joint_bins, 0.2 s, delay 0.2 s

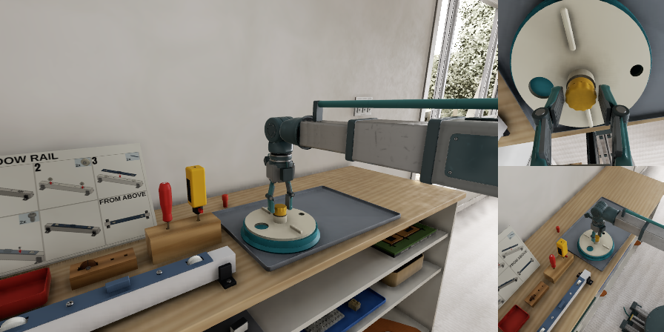R joints -1 90 119 119 0 -90 -167, 748 11 89, 0 0 -100, -20 -98 0, 45. Torso joints 631. Base. Camera 191 469 397, 82 -52 -25, -54 -84 -1

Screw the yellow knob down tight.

128 128 128 128 128 128 128 14 128 128 128 128
